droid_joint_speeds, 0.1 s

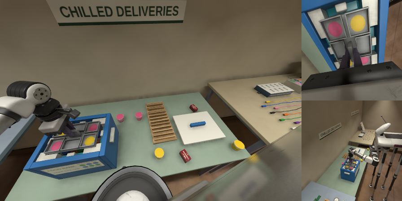R joints -91 100 76 120 74 98 73, 588 205 247, 0 1 -100, -97 23 1, 11. Torso joints 603. Base. Camera 246 -32 658, 66 -28 -70, -39 -92 0

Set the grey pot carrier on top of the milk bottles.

[0.00, -0.01, 0.02, 0.01, 0.02, -0.01, 0.00, 0.94, 0.000, 0.000, 0.000, 0.00]
